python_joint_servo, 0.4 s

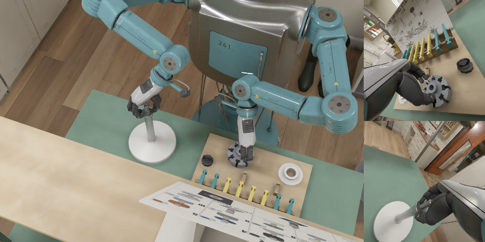R joints 128 30 -112 117 83 -97 130, 469 -176 204, 0 1 -100, 65 -76 -1, 28, tips 14 24 124, 21 69 125, 4 66 124. L joints 98 27 -107 129 53 -103 134, 411 125 69, 0 0 -100, -86 -50 0, 41, tips 15 -18 124, 21 -75 125, 5 -75 125. Torso joints 299. Base. Camera 1098 232 1400, -46 -21 -86, -38 92 -2
right.servo_j([2.230, 0.525, -1.957, 2.035, 1.443, -1.695, 2.275])
right.gripper.move(0.028)
right.move_thumb(0.014, 0.024, 0.124)
right.move_index(0.021, 0.069, 0.125)
right.move_middle(0.004, 0.066, 0.124)
left.servo_j([1.716, 0.475, -1.872, 2.259, 0.922, -1.791, 2.334])
left.gripper.move(0.041)
left.move_thumb(0.015, -0.018, 0.124)
left.move_index(0.021, -0.075, 0.125)
left.move_middle(0.005, -0.075, 0.125)
torso.move(0.299)
base.move(0.000, 0.000, 0.000)

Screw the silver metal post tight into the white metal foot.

right.servo_j([2.231, 0.544, -1.956, 2.050, 1.419, -1.675, 2.218])
right.gripper.move(0.030)
right.move_thumb(0.014, 0.023, 0.124)
right.move_index(0.021, 0.070, 0.125)
right.move_middle(0.004, 0.068, 0.124)
left.servo_j([1.716, 0.475, -1.872, 2.258, 0.922, -1.790, 2.333])
left.gripper.move(0.042)
left.move_thumb(0.016, -0.018, 0.124)
left.move_middle(0.005, -0.074, 0.125)
